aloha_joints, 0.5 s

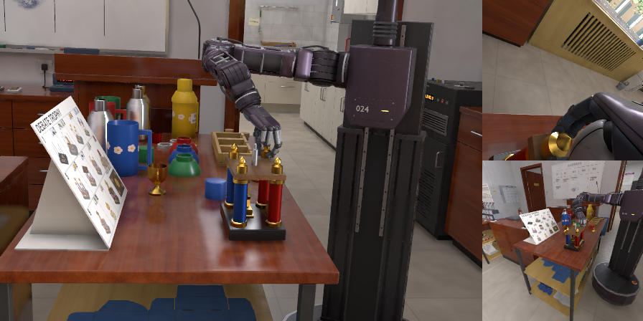R joints 104 70 -110 111 117 -54 -45, 427 -208 930, 0 -1 -100, 26 97 -1, 17, tips 11 24 104, 20 54 105, 5 52 104, -8 34 51, -18 33 46. Torso joints 610. Base. Camera 1763 229 1245, -91 -34 -23, -36 93 5
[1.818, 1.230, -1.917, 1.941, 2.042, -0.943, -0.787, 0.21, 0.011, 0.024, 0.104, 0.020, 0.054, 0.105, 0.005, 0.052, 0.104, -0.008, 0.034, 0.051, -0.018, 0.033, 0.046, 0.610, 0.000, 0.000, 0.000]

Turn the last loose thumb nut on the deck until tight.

[1.923, 1.287, -2.024, 2.311, 1.104, -0.939, 0.819, 0.02, 0.016, 0.044, 0.098, 0.019, 0.047, 0.103, 0.005, 0.046, 0.102, -0.008, 0.034, 0.049, -0.018, 0.034, 0.044, 0.611, 0.000, 0.000, 0.000]
